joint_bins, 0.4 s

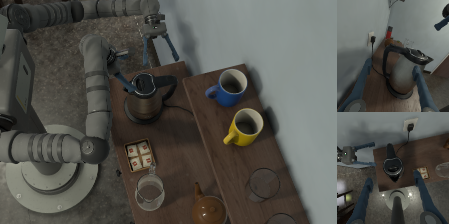R joints 106 13 -79 107 -135 117 41, 479 61 358, 41 10 -91, 24 -97 0, 124. L joints 33 36 -15 80 -93 90 -89, 611 202 201, 22 -95 -20, -96 -25 14, 124. Camera 550 -735 1903, 5 38 -92, 100 -1 5

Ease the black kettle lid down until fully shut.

done
